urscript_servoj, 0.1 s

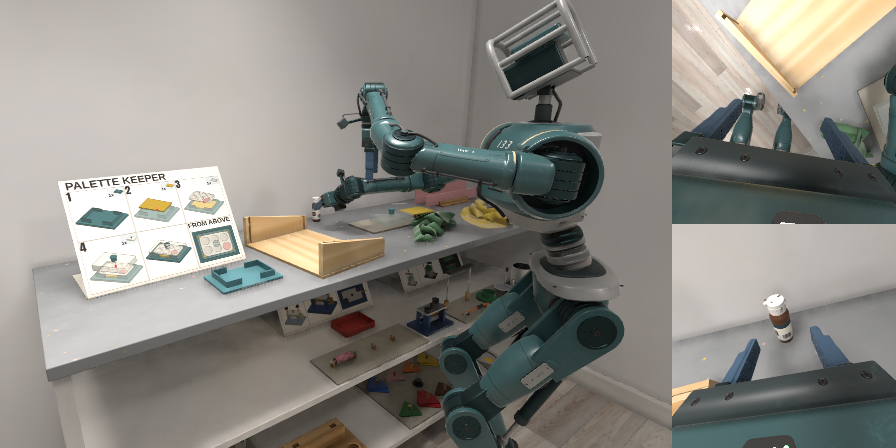R joints 59 39 -65 76 5 -78 -96, 664 -396 76, 62 -62 -47, -70 -71 2, 71. L joints 96 1 -66 74 89 -115 75, 449 -42 266, 0 0 -100, 0 -100 0, 110. Torso joints 333. Base. Camera 319 1140 447, 19 -94 -27, -98 -19 0
servoj([1.0349, 0.6818, -1.1280, 1.3327, 0.0799, -1.3658, -1.6821]) # right
rq_move(90) # right
servoj([1.6750, 0.0164, -1.1524, 1.2993, 1.5608, -2.0033, 1.3024]) # left
rq_move(0) # left
set_torso([0.333])
set_base([0.000, 0.000, 0.0000])

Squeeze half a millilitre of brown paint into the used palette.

servoj([1.0402, 0.6430, -1.1363, 1.1806, 0.0608, -1.2532, -1.6834]) # right
rq_move(117) # right
